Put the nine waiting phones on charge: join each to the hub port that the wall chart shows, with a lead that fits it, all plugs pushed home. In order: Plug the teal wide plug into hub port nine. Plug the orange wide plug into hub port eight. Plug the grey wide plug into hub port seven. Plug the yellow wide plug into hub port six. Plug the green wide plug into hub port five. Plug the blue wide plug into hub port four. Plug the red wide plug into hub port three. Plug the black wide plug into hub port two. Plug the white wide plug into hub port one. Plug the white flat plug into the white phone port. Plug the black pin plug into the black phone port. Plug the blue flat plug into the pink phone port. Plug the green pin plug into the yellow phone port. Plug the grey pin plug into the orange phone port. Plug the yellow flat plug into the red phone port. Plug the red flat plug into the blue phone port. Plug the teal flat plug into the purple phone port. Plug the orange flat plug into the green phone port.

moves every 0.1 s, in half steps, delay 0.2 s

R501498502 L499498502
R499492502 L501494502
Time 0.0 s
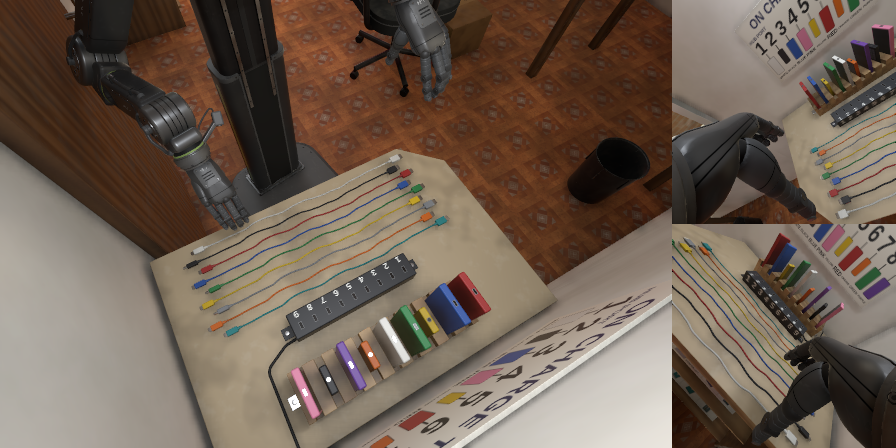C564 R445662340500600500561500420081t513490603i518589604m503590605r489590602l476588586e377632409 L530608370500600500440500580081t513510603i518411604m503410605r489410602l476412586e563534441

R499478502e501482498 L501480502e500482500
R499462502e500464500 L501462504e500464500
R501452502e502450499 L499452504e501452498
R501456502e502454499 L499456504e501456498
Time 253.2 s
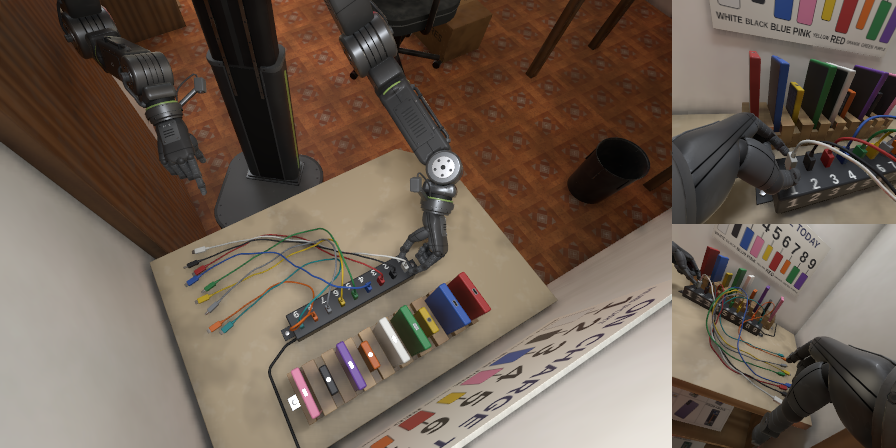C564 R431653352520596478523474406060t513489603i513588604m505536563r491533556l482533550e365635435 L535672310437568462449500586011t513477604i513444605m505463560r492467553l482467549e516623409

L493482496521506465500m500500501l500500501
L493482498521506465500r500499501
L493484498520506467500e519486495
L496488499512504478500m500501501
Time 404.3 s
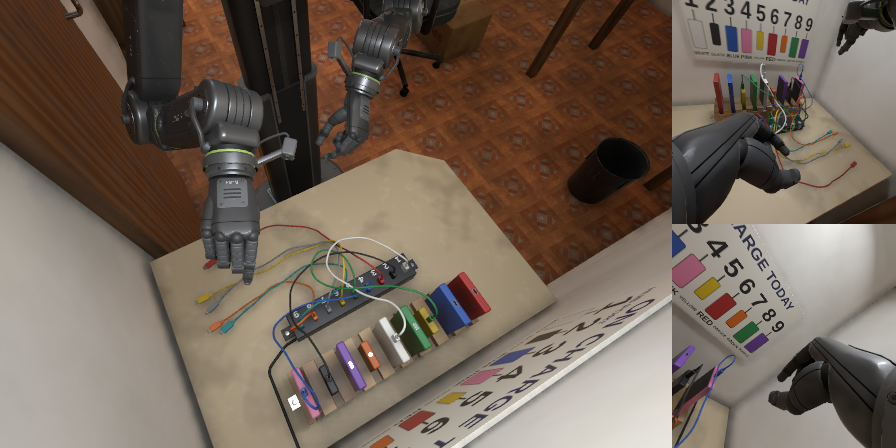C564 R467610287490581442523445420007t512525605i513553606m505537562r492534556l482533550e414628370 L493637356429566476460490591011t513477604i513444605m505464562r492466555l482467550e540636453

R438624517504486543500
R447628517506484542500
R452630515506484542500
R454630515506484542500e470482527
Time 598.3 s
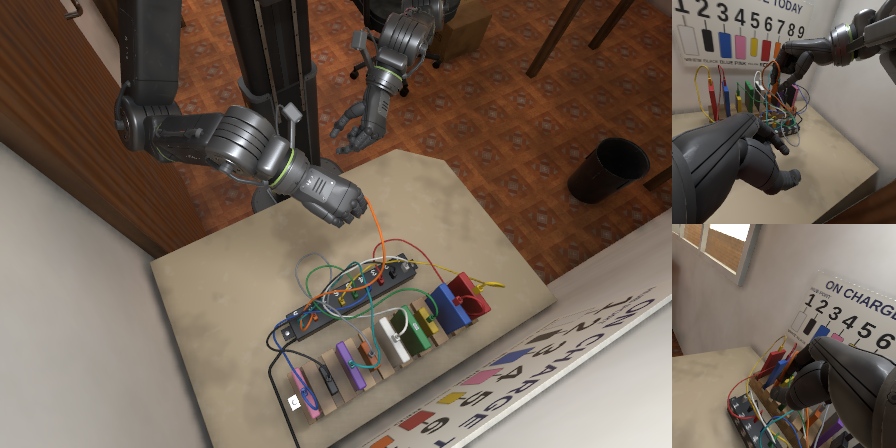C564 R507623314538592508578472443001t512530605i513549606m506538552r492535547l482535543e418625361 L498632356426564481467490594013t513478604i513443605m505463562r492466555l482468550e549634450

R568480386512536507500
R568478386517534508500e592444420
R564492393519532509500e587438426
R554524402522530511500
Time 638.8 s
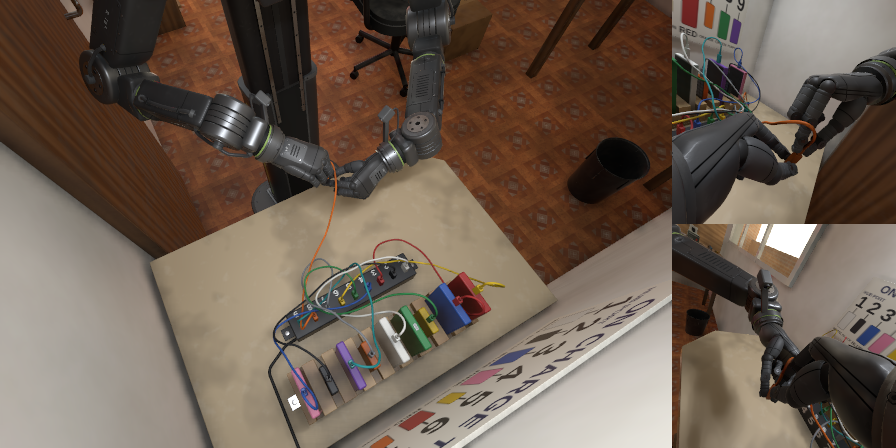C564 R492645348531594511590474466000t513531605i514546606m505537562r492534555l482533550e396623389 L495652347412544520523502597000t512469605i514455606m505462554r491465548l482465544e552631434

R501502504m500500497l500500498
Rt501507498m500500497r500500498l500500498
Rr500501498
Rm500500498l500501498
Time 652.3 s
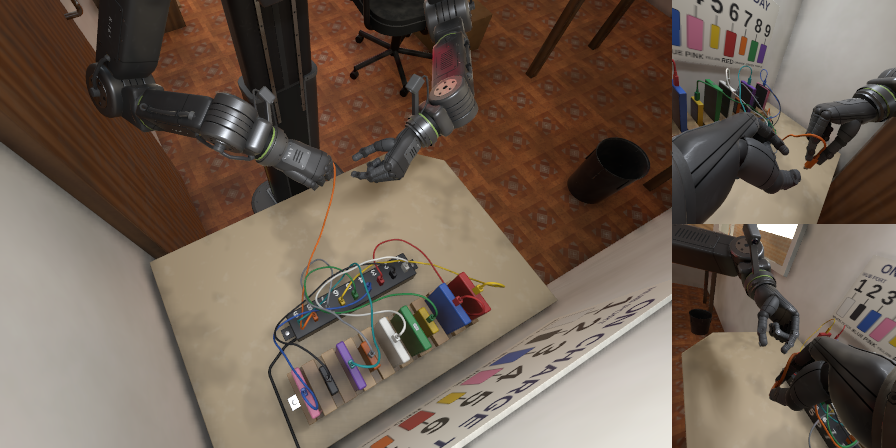C564 R493639343526594521589485458001t512529605i514548606m506538552r492535547l482535543e399624379 L510636346413549509509497600012t512478605i513443605m505464562r491466556l482467550e563627438

R513444384500532500500e514456401 L459480538508464485500
R522460378500534500500e535472416 L453486540508464485500
R531470375500536500500e548474418 L451490539506464486500
R544476376501536502500e563480422 L447502533506464486500
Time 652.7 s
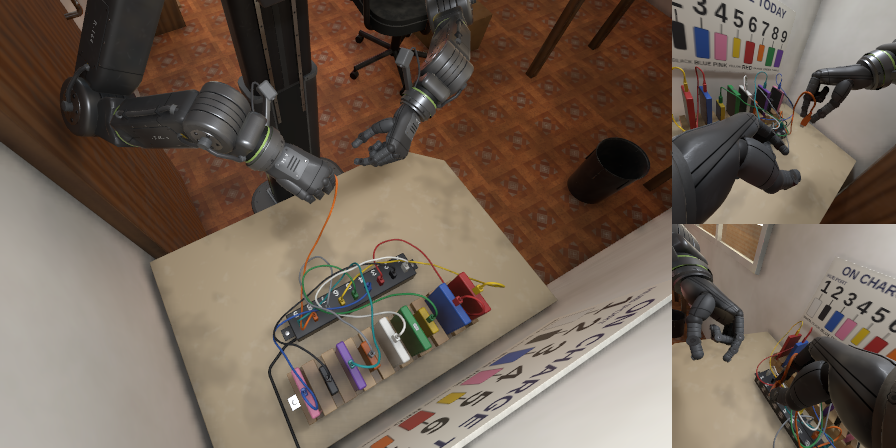C564 R494626327528595517582486444001t512529605i514548606m506538552r492535547l482535543e399616361 L508631350417556496491493599012t512478605i513443605m505464562r491466556l482467550e563628444

R555478379502536501500e574476421 L444514528507464488500
R568478386503534503500e586472420 L445526519507470490500
R578476393505534503500e594464420 L455534510504480493500
R590480400505532505500e603458423 L468532503503490495500
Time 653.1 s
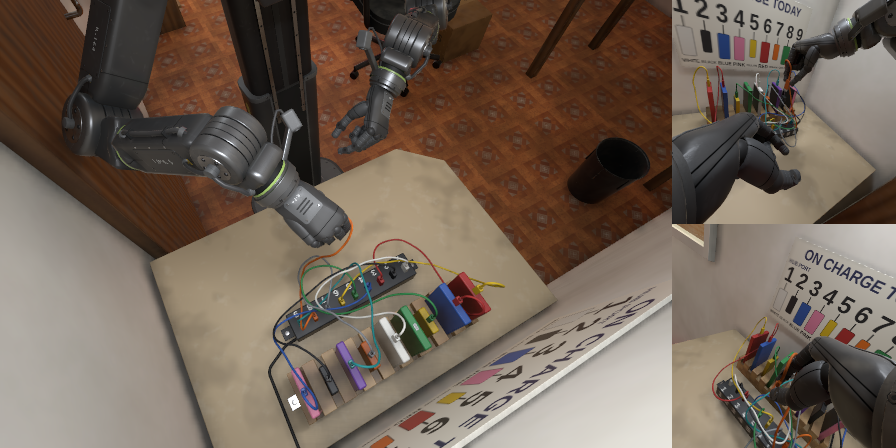C564 R500621305530595512569488429001t512529605i514548606m506538552r492535547l482535543e408611346 L499631355424563482469490595012t512478605i513443605m505464562r491466556l482467550e551633450

R598486406505530505500e614456433
R601506414506528507500e620468454 L494508502499498498500
R594536426506526507500e618484475
R576566444505522505500 L501500504
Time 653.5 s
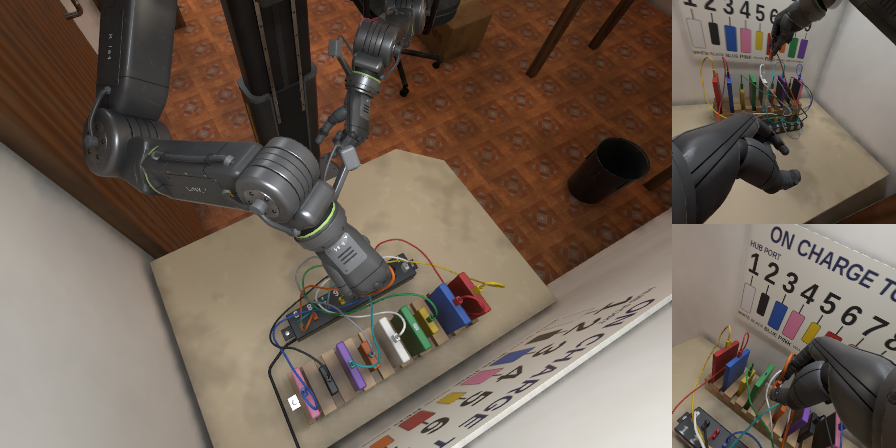C564 R514618286530595511555493417001t512529605i514548606m506538552r492535547l482535543e425605333 L493637356428566477460489591012t512478605i513443605m505464562r491466556l482467550e542635453

R552584465503516503500
R530586481502510501500
R515578494501506502500
R506560500
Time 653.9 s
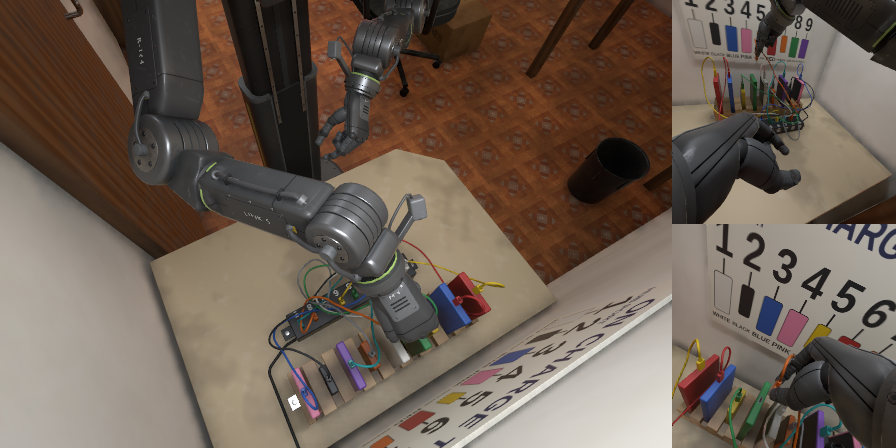C564 R527626275528595512543498410001t512529605i513548606m506538552r492535547l482535543e442603330 L493637356429566476460490591012t512478605i513443605m505464562r491466556l482467550e541635453

R504536505
hold
hold
hold
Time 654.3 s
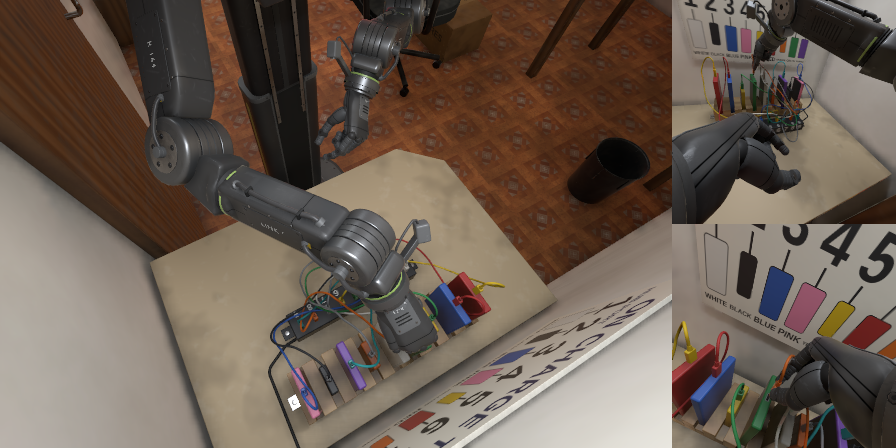C564 R529637273528595512541499409001t512529605i513548606m506538552r492535547l482535543e445606332 L493637356429566476460490591012t512478605i513443605m505464562r491466556l482467550e541635453

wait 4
L501500502
hold
hold
R499500502498504499500 L501498502
R499502504497506497500
R499504504497506497500
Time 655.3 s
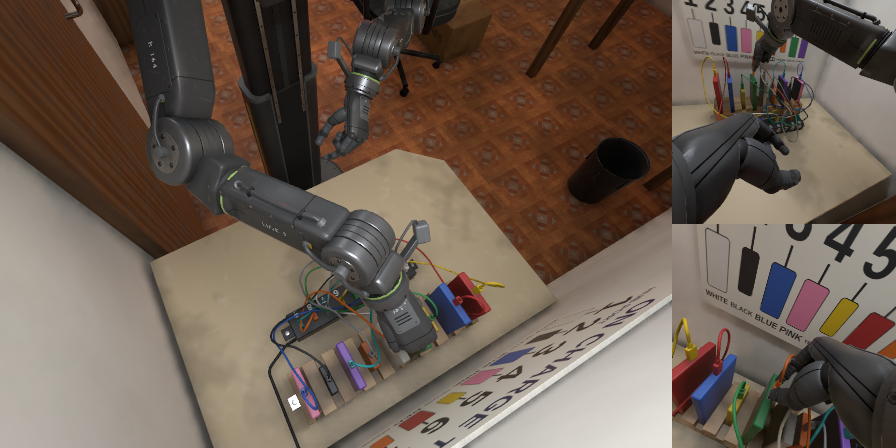C564 R529638273528595511541499409001t512529605i513548606m506538552r492535547l482535543e445606332 L493637356429566476460490591012t512478605i513443605m505464562r491466556l482467550e541635453

R499504504
hold
R499504502
R501504502
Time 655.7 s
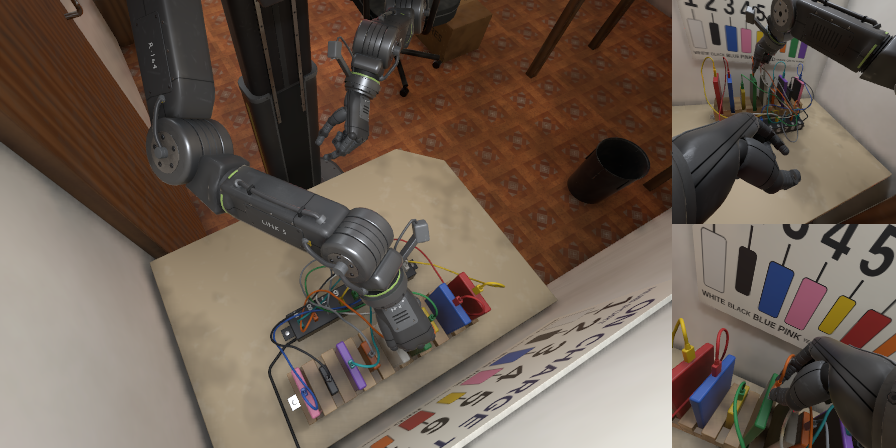C564 R529638274530595509538497408001t512529605i513548606m506538552r492535547l482535543e444607333 L493637356429566476460490591012t512478605i513443605m505464562r491466556l482467550e541635453

R501504502
hold
hold
R501504504t502522491i504477489m500500501r500501500
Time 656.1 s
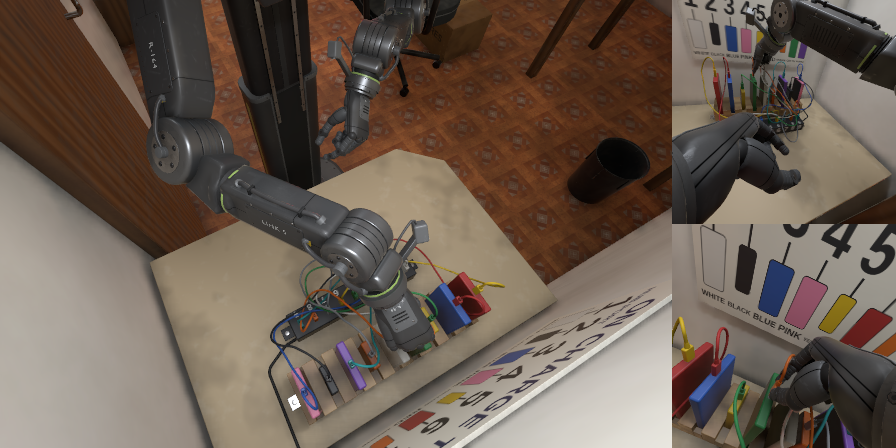C564 R529639274530595509538497408001t513529605i514548606m506538552r492535547l482535543e444607333 L493637356429566476460490591012t512478605i513443605m505464562r491466556l482467550e541635453

R501504504500498500500t503525489i505474487
R499506504t503526489i505474487
Ri505474487
R499506502500498500500m500500499
hold
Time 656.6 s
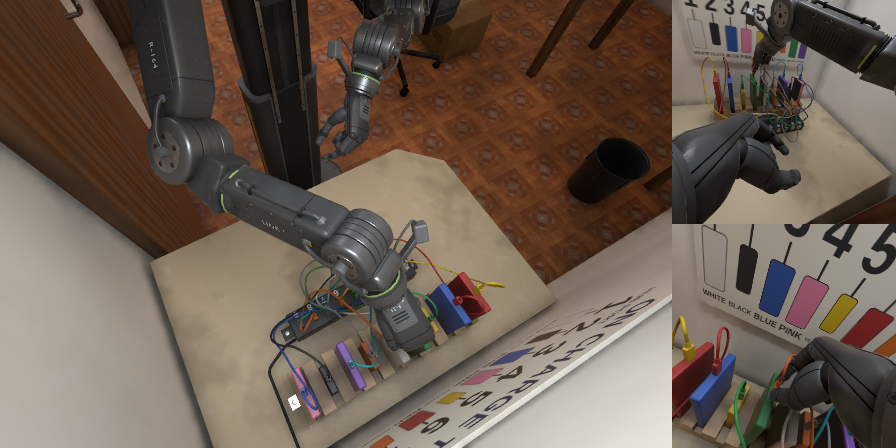C564 R529639274530595509539497408001t512529605i513548606m506538553r492536547l482535543e444607333 L493637356429566476460490591012t512478605i513443605m505464562r491466556l482467550e542635453

R501506502
hold
hold
hold
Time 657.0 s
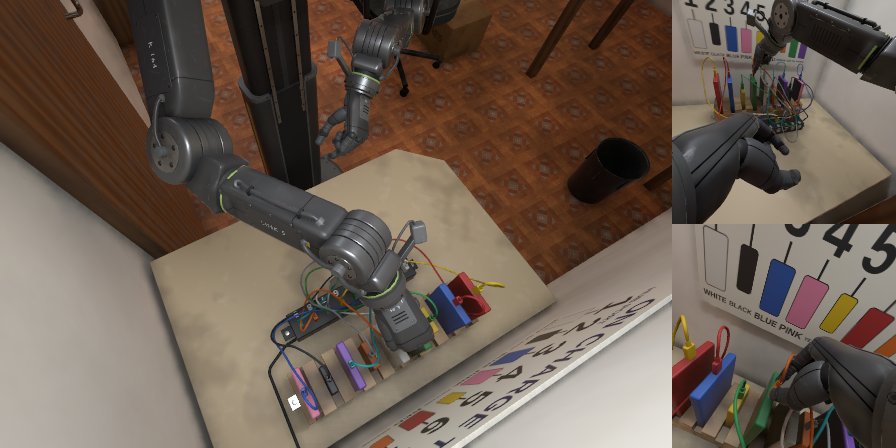C564 R529639274530595509540497408001t512529605i513547606m506538552r492536547l482535543e444607333 L493637356429566476460490591012t512478605i513443605m505464562r491466556l482467550e542635453

R501508504t504533482i507467480
R501508504500498500500t505535481i508465478
R501510504
hold
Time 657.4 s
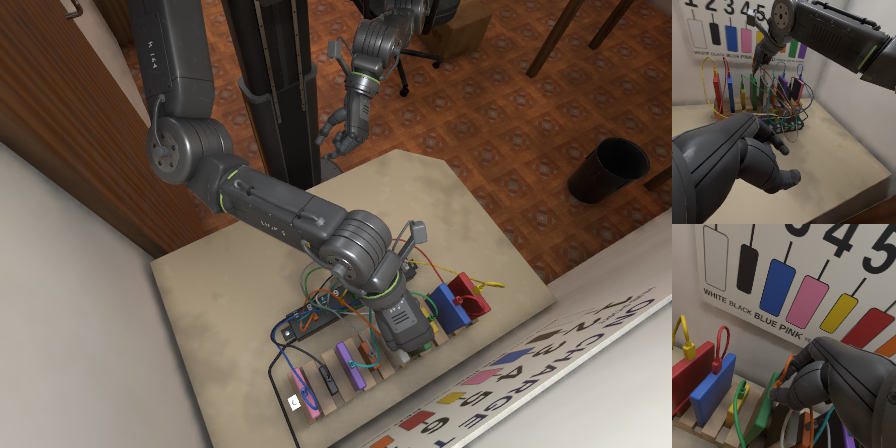C564 R529639274530595509540497408001t512529605i513547606m506538552r492536547l482535543e444607333 L493637356429566476460490591012t512478605i513443605m505464562r491466556l482467550e542635453

R499512502
hold
R499512502
hold
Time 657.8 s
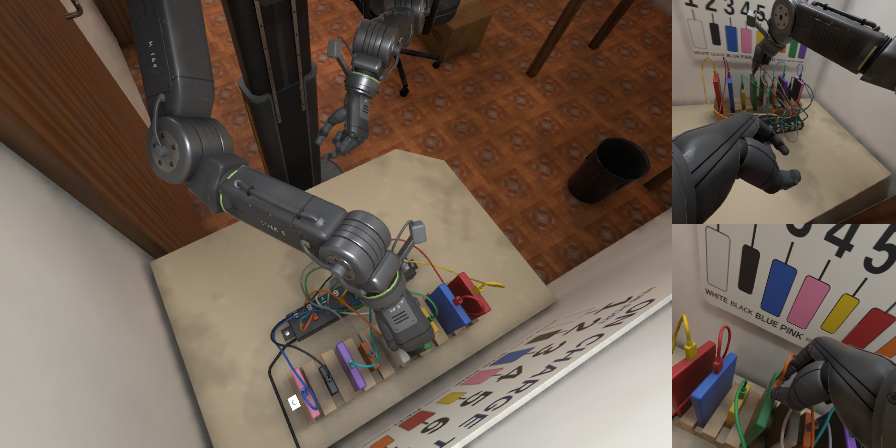C564 R529639274530595509540496409000t512530605i513548606m506538552r492536547l482535543e444607334 L493637356429566476460490591012t512478605i513443605m505464562r491466556l482467550e542635453

hold
R501512504t505536479i508463476
R501514504t506537478i509462475
hold
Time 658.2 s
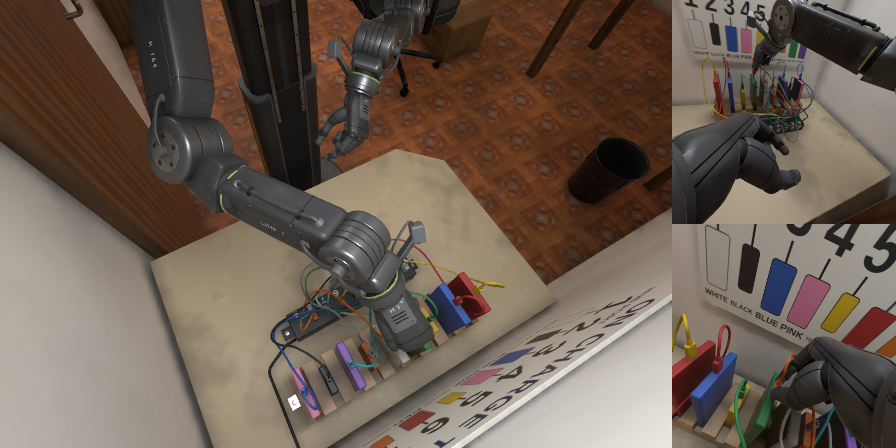C564 R529640274530595509540496409000t512530605i513548606m506538552r492536547l482535543e444607334 L493637356429566476460490591012t512478605i513443605m505464562r491466556l482467550e542635453

R499516502
hold
hold
hold
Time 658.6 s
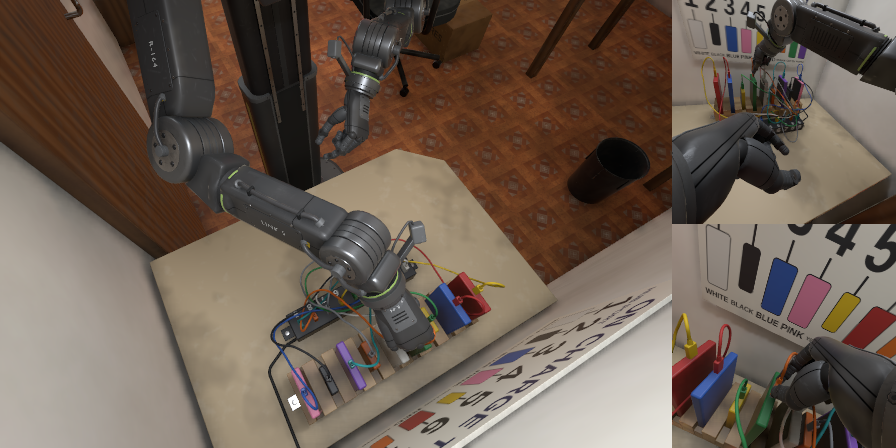C564 R529640274530595509540496409000t513532604i513549607m506538552r492536547l482535543e444608334 L493637356429566476460490591012t512478605i513443605m505464562r491466556l482467550e542635453

hold
Rt504532481
hold
hold
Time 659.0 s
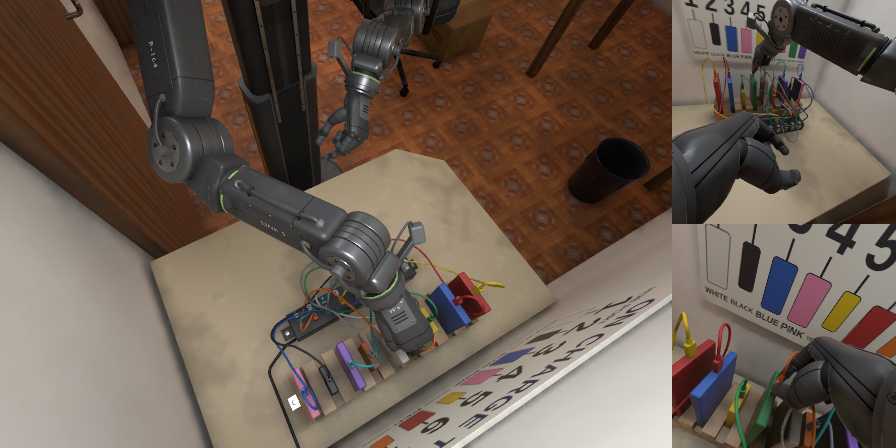C564 R529640274530595509540496409000t514535603i513552607m506538552r492536547l482535543e444608334 L493637356429566476460490591012t512478605i513443605m505464562r491466556l482467550e542635453

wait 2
R499510504
hold
R498510507
hold
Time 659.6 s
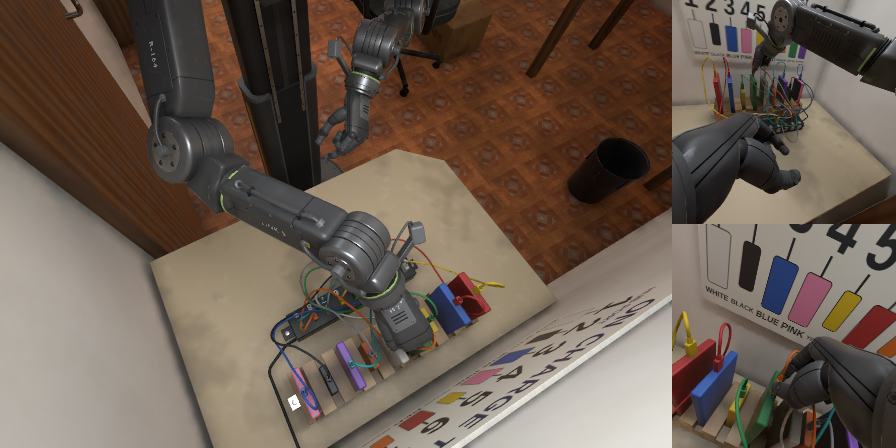C564 R529640274530595509540496409000t515536603i513552607m506538552r492536547l482535543e444608334 L493637356429566476460490591012t512478605i513443605m505464562r491466556l482467550e542635453

R498510507
R498510507
hold
hold
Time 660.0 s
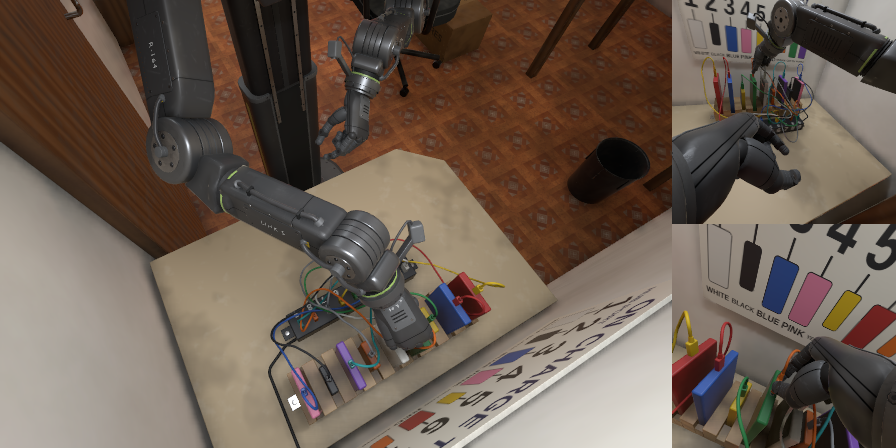C564 R529640274530595509540496409000t515537602i512553607m506538552r492536547l482535543e444608334 L493637356429566476460490591012t512478605i513443605m505464562r491466556l482467550e542635453

hold
Rt503528483i510457474
R499508504t502527484i509457476
R499506502502498501500
Rt502526485i509458477
hold
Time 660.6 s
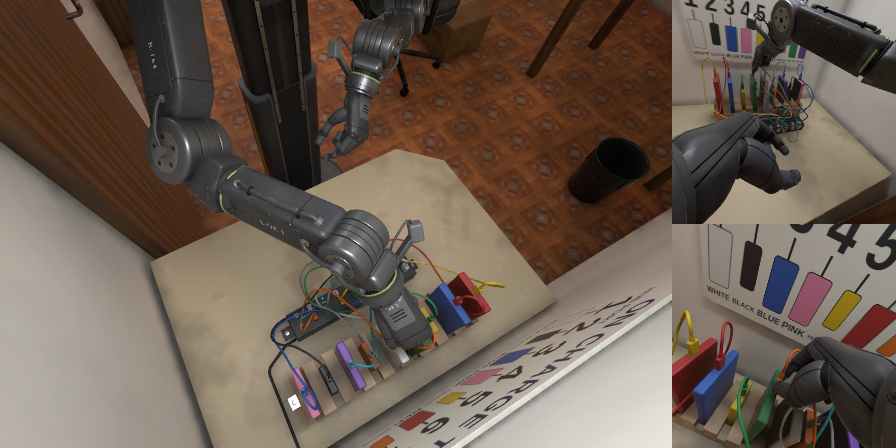C564 R529641274530595509540496409000t515537602i512554607m506538552r492536547l482535543e444608334 L493637356429566476460490591012t512478605i513443605m505464562r491466556l482467550e542635453

R499504502500498500500
Rt502525486i509459478
R499506504500498500500
hold
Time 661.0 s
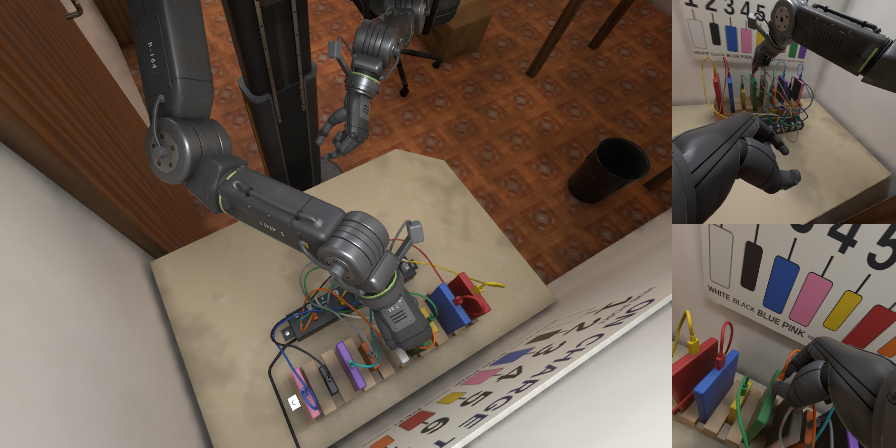C564 R529640274530595510542497409000t515537602i512554607m506538552r492536547l482535543e444608334 L493637356429566476460490591012t512478605i513443605m505464562r491466556l482467550e542635453

hold
hold
hold
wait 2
R499504504502500501500
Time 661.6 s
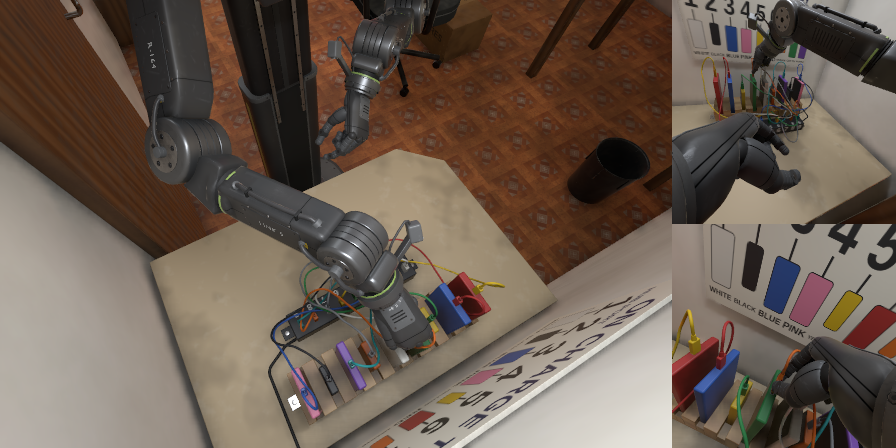C564 R529640274530595510542496409000t515537603i512554607m506538552r492536547l482535543e443608334 L493637356429566476460490591012t512478605i513443605m505464562r491466556l482467550e541635453

hold
R499504504505500503500
R498504507505500503500
R498504507505500503500
R498504507
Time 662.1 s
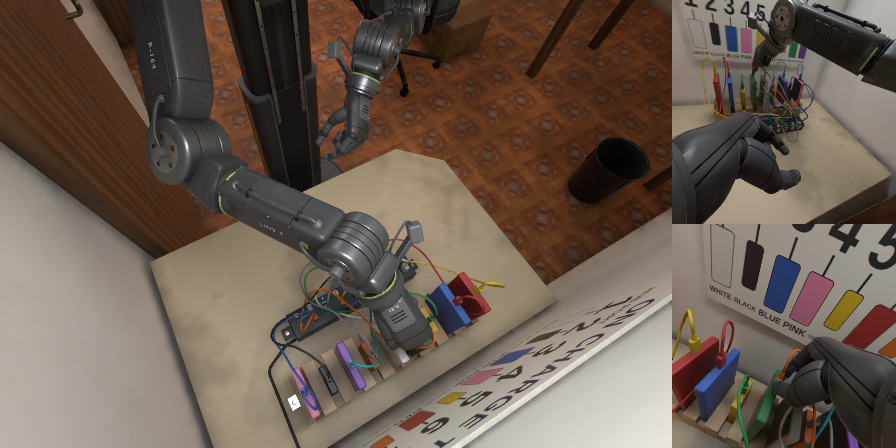C564 R528640275529595511542498409000t515537602i512554607m506538552r492536547l482535543e444608334 L493637356429566476460490591012t512478605i513443605m505464562r491466556l482467550e541635453

R498504507502500501500
hold
hold
hold
R501504502t501520490i507464483
